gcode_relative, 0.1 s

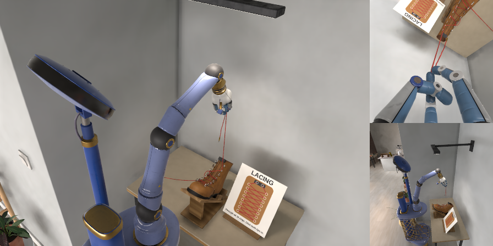R 522 -60 1430, 43 -6 -90, 3 100 -5, 12, tips 0 27 98, 9 4 147, -6 1 145. Base. Camera -517 -618 2174, 65 50 -57, 62 -79 2

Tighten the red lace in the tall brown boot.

G91 G1 X-0.1 Y0.3 Z-0.2 A0.0 B-0.2 C0.0 S0.0
